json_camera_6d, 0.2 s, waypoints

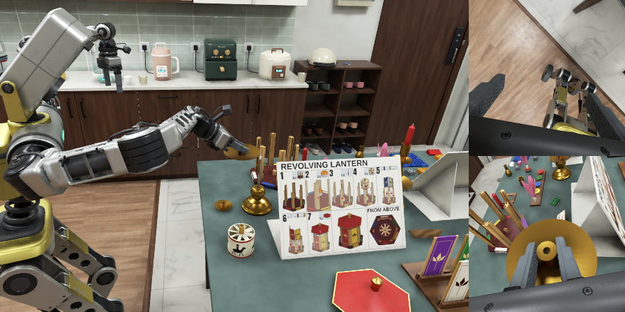R 25 -27 1045, 74 38 55, 37 44 -82, 25. L -486 -282 1297, -3 88 46, 64 37 -67, 110. Base. Camera 746, 3 -88 -47
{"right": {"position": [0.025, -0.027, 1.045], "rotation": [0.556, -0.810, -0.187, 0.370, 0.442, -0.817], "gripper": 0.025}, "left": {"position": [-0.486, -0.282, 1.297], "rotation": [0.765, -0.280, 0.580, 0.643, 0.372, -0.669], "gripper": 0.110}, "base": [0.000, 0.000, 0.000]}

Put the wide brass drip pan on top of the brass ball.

{"right": {"position": [0.051, -0.035, 1.077], "rotation": [0.544, -0.823, -0.162, 0.419, 0.434, -0.797], "gripper": 0.015}, "left": {"position": [-0.486, -0.282, 1.298], "rotation": [0.765, -0.280, 0.580, 0.643, 0.372, -0.669], "gripper": 0.110}, "base": [0.000, 0.000, 0.000]}
